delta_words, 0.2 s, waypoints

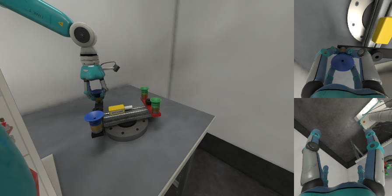R 507 -72 15, 0 100 0, -75 0 66, 126, tips 0 -73 123, 72 0 123, 0 72 123, -72 0 123. L -201 180 400, 0 100 1, 94 1 -34, 24, tips 0 18 123, 19 0 123, 0 -19 124, -18 0 122. Base. Head 41 25. Camera 288, 0 43 90, 100 0 0

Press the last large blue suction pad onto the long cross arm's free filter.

R left 1 tipaway 0r500500500 L down 12 tipnear 1 close 16t500479487i471501481m501531480r527501483 B500500500
